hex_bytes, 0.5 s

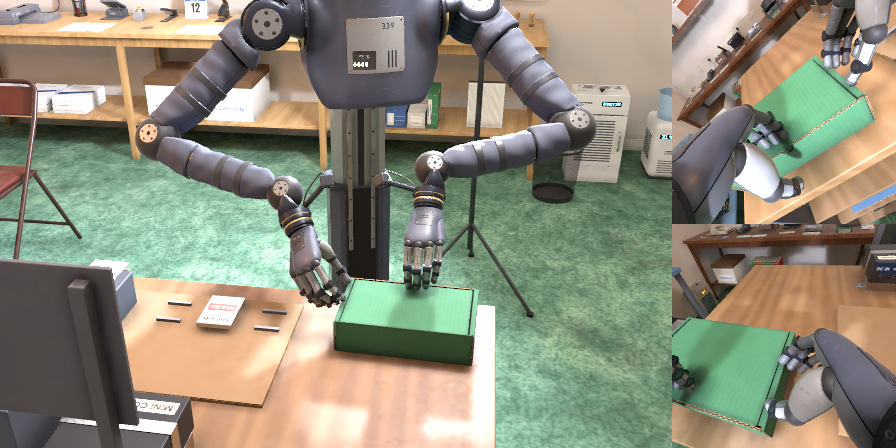R -6 759 1235, 64 76 -13, -23 4 -97, 48, tips 15 15 124, 21 78 125, 4 78 125, -12 79 121, -28 81 110. L 139 763 1279, -3 99 -14, 23 15 96, 54, tips 15 -12 124, 21 -81 125, 4 -82 125, -12 -82 122, -28 -84 109. Camera 836, -1 45 89, 100 2 0

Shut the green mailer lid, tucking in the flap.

8047FF7F880080080083280C8178028057E88058007EC7FA8007E68007FC7F38057FD80482B7F88107FF78B8017E78007FF81D80D7FF81780580081B800800827800
